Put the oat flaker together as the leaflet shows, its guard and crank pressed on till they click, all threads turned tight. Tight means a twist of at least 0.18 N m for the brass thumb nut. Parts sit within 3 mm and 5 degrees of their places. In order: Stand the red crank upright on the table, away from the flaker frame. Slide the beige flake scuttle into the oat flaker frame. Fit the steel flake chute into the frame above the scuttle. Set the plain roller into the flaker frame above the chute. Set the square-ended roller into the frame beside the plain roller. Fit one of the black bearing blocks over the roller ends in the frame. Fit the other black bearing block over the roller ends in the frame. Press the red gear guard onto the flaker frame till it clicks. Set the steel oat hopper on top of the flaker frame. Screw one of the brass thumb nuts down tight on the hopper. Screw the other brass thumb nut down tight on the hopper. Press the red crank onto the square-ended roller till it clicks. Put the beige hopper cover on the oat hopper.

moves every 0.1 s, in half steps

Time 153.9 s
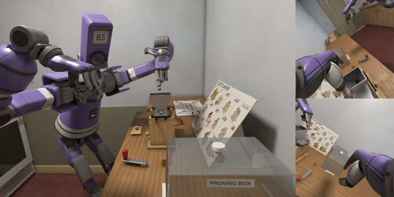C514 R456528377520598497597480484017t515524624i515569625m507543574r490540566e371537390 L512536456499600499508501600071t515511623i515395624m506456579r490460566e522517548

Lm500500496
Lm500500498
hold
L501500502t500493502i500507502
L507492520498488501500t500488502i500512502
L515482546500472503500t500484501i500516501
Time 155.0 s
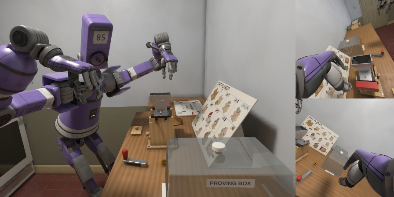C514 R456528377520598497597480484017t515524624i515569625m507543574r490540566e371537390 L526529483491599494454501589030t515485625i515423626m506457574r490460566e517517571

L573498598496448508500t500502500i500501500m501500500e473520573
L578504597495446506500t500499500i500501500e471522569
L579510596495446506500t500497500e472524558
L580520593495442506500t500496500e473530553
L580528590493438505500t501491498i501510498m499500499r500500499e475528544
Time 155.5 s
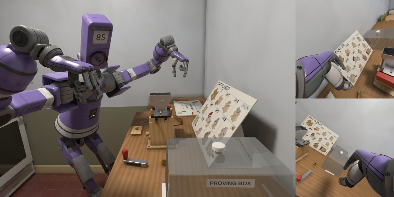C514 R456528377520598497597480484017t515524624i515569625m507543574r490540566e371537390 L547532508490598483416501555027t515483625i515425626m507457574r490460566e509523589

L581532587491436504500t500499500i500501500m499500500r500500501e474528543
L580536586491434504500t500501500
L577536585491436501500
L578532587491440501500
L575526589490444500500
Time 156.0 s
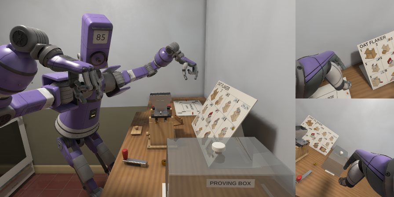C514 R456528377520598497597480484017t515524624i515569625m507543574r490540566e371537390 L568540531500596471400500500026t515482624i515425626m506457574r490460566e504530598

L574524592492448499500
L573530593493452497500
L568538587493458497500
L565554586496460498500
L560566582496466498500
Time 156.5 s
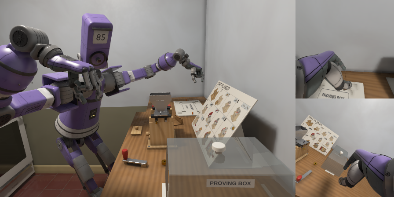C514 R456528377520598497597480484017t515524624i515569625m507543574r490540566e371537390 L587551555514594468408500460026t515482624i515425626m506457574r490460566e500535601

L555576579496470498500
L552578574497472495500
L548582569497476495500
L547588570498476497500
L544588567498478497500
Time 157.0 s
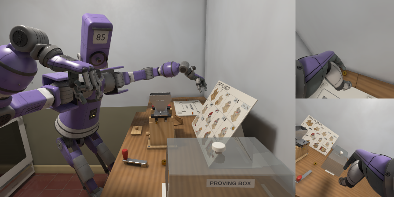C514 R456528377520598497597480484017t515524624i515569625m507543574r490540566e371537390 L600573575524592469421500439026t515482624i515425626m506457574r490460566e499538603

L542586561498480497500
L537578552499484498500
L531566544499488498500
L525552532499490498500e517502486
L517540525499492498500e515500487
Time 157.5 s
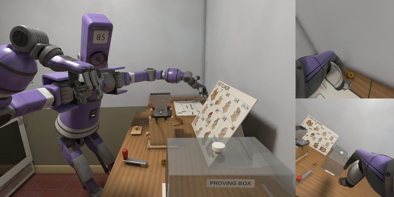C514 R456528377520598497597480484017t515524624i515569625m507543574r490540566e371537390 L609590587529591471429500430026t515482624i515425626m506457574r490460566e503540599

L511520512e509498491
L503508505
L500500500
L500500500500498500500
hold
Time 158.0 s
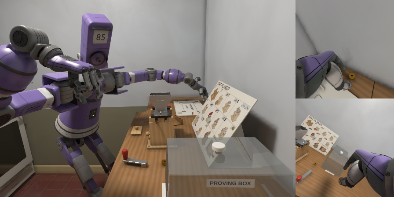C514 R456528377520598497597480484017t515524624i515569625m507543574r490540566e371537390 L610592589529591471430500428026t515482624i515425626m506457574r490460566e504540598

hold
L514512495
L526526492500502500500
L529540489
L523544491
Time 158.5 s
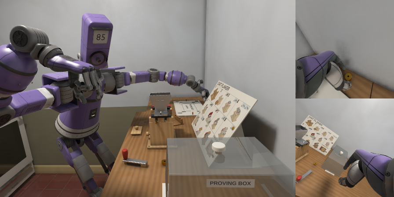C514 R456528377520598497597480484017t515524624i515569625m507543574r490540566e371537390 L615598587529591471430500429026t515482624i515425626m506457574r490460566e508541593

L513540494
L507530495502500499500
L503516498
L500506500
hold
hold
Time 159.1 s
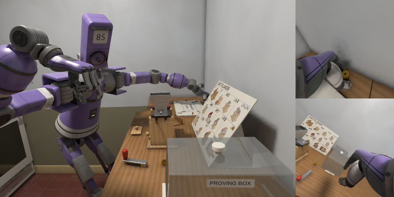C514 R456528377520598497597480484017t515524624i515569625m507543574r490540566e371537390 L616603586529591472430501429026t516482624i515425626m506457574r490460566e511543589

Lt499497500i499503500
Lt499495500i499506500
Li500506500
Lt499495500i500507500
Lt499496500i500507500
Lt499496500i500507500
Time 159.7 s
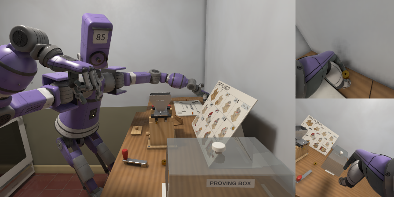C514 R456528377520598497597480484017t515524624i515569625m507543574r490540566e371537390 L616603586529591472430500429016t515476624i515434626m506457574r490460566e511543589

Lt500495500i501507500
Lt500495500i501507500
Lt500496499i501505498r500500499
Lt500491497i501509496m500500498r500500498
Lt501486496i502513495m500500497r500500497
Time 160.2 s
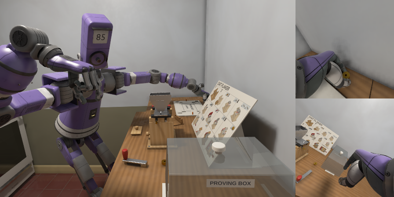C514 R456528377520598497597480484017t515524624i515569625m507543574r490540566e371537390 L616603586529591472430500429012t515475625i516439625m506457574r490460565e511543589

Lt501490498i501507498m500500497r500500497
Lt500492499i500506499m500500497r500500497
Lm500500497r500500497
L502498499i501507498m500500497r500500497
L503490500m500500497r500499497
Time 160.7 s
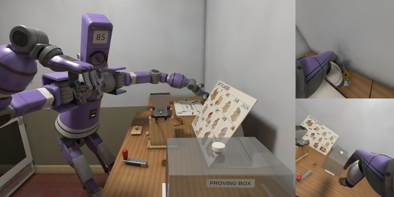C514 R456528377520598497597480484017t515524624i515569625m507543574r490540566e371537390 L616603586529591472430500429012t515474625i515438626m506456569r490459560e511543589

L500480500
L500468500t501493498m500500497
L500462500
L500462500
L500468500
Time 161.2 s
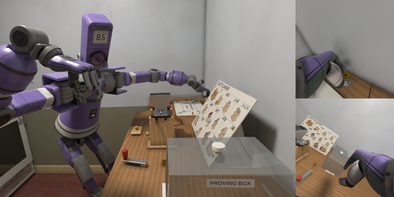C514 R456528377520598497597480484017t515524624i515569625m507543574r490540566e371537390 L616595586529591472430501429012t515475624i515439626m506456565r490459559e510541591

L502480499
L500492500
hold
hold
L486478490500502500500
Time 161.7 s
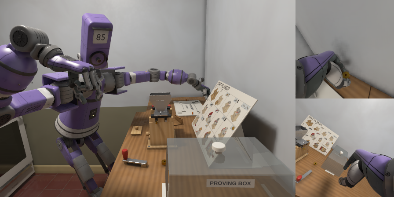C514 R456528377520598497597480484017t515524624i515569625m507543574r490540566e371537390 L616593586529591472429500429012t515475624i515439626m506456565r490459559e510540591

L469456480500506500500
L452434470500510500500
L441422461500514500500t501491498i501508498r500499499
L432416455500516500500t501490498i501509497m500499499r500499498
L427416448500516500500t501488498i502511497m500499498
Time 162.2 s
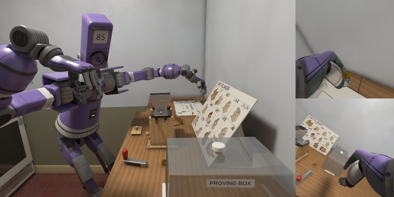C514 R456528377520598497597480484017t515524624i515569625m507543574r490540566e371537390 L601574576527591469422501437012t515474624i515439626m506455564r490458557e499538602

L424424443498518501500t501487497i502512496
L420432439500520503500t501485496i502513495r500499499
L415446430501522502500i502515495
L414462423501522502500i502514495e479508515
L416472415498524501500e487508509
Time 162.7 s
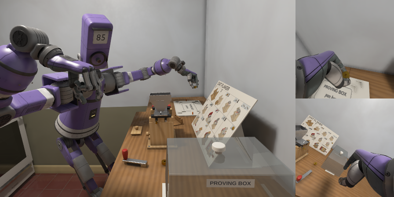C514 R456528377520598497597480484017t515524624i515569625m507543574r490540566e371537390 L579559558521591465412502452012t515473624i515439625m506455563r490457556e491539609

Re503502500 L422478410498528501500e497506502
L430478403500532503500
L435476397500534503500
L444474393500538503500
L449472392500540500500
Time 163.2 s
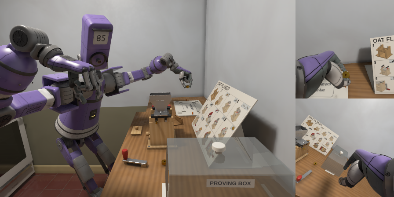C514 R456528377520598497597480484017t515524624i515569625m507543574r490540566e371538390 L561552532509591461402502480012t515474624i515439625m506455563r490457556e494538607

L450474394500544500500e535476470
L444474393500548500500t501488497i502512496m500500499e533472467
Re499500498 L439478399498550501500t501486497i502514496e527474469
L431486405500554500500t502485496e527480472
L422490410500556500500e523482474
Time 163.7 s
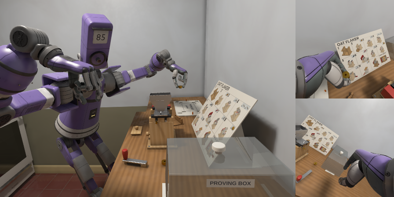C514 R456528377520598497597480484017t515524624i515569625m507543574r490540566e371537390 L544547505492592461403502525012t515473624i515438626m506455562r490457556e503532599

L416496412498558501500
L416504412497554500500
L422510413497546500500
L427514410498538501500e535478446
L434516409500530500500
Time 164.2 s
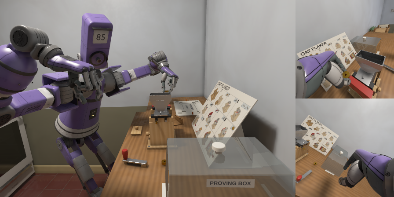C514 R456528377520598496597480484017t515524624i515569625m507543574r490540566e371537390 L522549482477592467423503563011t516473624i515438626m506455562r490457556e511527588

L448522422500522500500
L461528437498516501500t500489497i502513495
L479532463t500490497i502512496
L492534486t500494499i501507498
L499524498m500500502r500501501
